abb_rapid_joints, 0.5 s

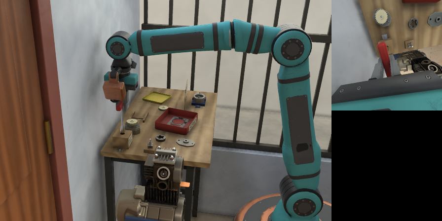R joints 6 9 89 0 82 -87, 744 -73 162, 0 0 -100, -99 16 0, 18. Base. Camera 590 1138 712, 0 -91 -42, -100 -1 3
MoveAbsJ [6.1,8.6,89.5,0.1,81.6,-87.0], vmax, fine, tool0;
g_MoveTo 17.5;
Set_base [0.0,0.0,0.0];

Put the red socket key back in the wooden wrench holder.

MoveAbsJ [6.1,8.8,90.6,0.1,80.2,-87.1], vmax, fine, tool0;
g_MoveTo 0.2;
Set_base [-0.1,0.0,0.0];
